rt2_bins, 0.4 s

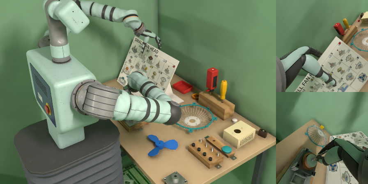R 350 139 117, -2 4 -100, 18 98 4, 0, tips 14 31 104, 14 48 105, 5 38 53. L 554 222 312, 0 0 -100, -99 17 0, 81, tips 13 10 103, 18 -89 104, 3 -90 105. Base. Camera -285 -1021 1006, 43 72 -54, 84 -54 -5

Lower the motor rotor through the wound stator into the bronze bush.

0 128 128 130 128 128 128 255 128 128 128 128 128 128 128 128 128 128 128 128 128 128 128 0 128 128 128 128 128 128 128 128 128 128 128 128
